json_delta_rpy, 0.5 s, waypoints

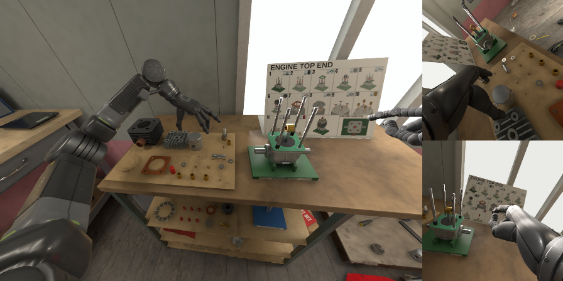R 528 -192 181, 29 48 -82, 92 9 38, 0, tips 33 78 94, 29 110 121, 5 40 64, -10 38 59, -22 37 55. L 531 307 104, 0 0 -100, -20 98 0, 91, tips 14 6 123, 21 -106 124, 4 -93 125, -17 -145 97, -38 -123 85. Base. Head 25 30. Camera 169 38 409, 68 37 -64, 41 -91 -8

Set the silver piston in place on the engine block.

{"right": {"position": {"x": 0.1, "y": 0.1, "z": -0.1}, "thumb": {"thumb_x": -0.1, "thumb_y": 0.6, "thumb_z": -0.3}, "index": {"index_x": 0.0, "index_y": -0.2, "index_z": 0.1}, "middle": {"middle_x": 0.0, "middle_y": 0.0, "middle_z": -0.1}, "ring": {"ring_x": -0.1, "ring_y": -0.7, "ring_z": 0.0}, "little": {"little_x": 0.4, "little_y": 0.2, "little_z": 0.2}}, "left": {"position": {"x": 1.4, "y": -0.1, "z": -36.4}, "grip": 1.00, "thumb": {"thumb_x": -0.5, "thumb_y": 6.0, "thumb_z": -0.7}, "index": {"index_x": 0.0, "index_y": -3.4, "index_z": -1.1}, "middle": {"middle_x": 0.1, "middle_y": 0.2, "middle_z": 0.0}, "ring": {"ring_x": 0.0, "ring_y": -0.4, "ring_z": -0.3}, "little": {"little_x": -0.1, "little_y": 0.0, "little_z": 0.0}}, "base": {"forward": 0.0, "left": 0.1, "turn_left": 0.0}}
